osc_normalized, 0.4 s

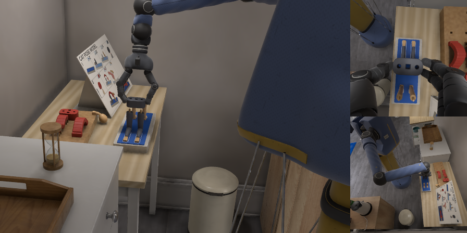R 738 -148 167, -18 31 -93, 86 52 0, 66, tips 0 -47 176, 15 41 178, -15 41 178. Base. Camera -240 1052 801, 50 -76 -41, -82 -57 6

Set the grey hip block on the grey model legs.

[-0.021, 0.044, -0.018, -0.013, 0.000, -0.013, 0.33, 0.000, 0.000, 0.000, 0.000, 0.000, 0.000, 0.000, 0.000, 0.000, 0.000, 0.000, 0.000]
